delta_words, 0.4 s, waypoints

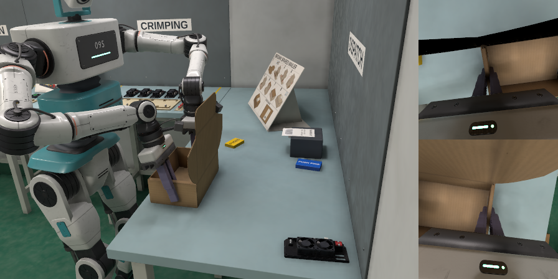R -124 532 880, 26 96 -8, -28 0 -96, 8. L -66 529 1102, 0 100 -1, -27 0 -96, 9. Base. Camera 564, -2 38 92, 100 5 0

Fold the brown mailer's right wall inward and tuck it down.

R left 1 down 21 near 4 tipleft 1 close 8 L down 9 away 3 tipaway 0 close 9 B500500500
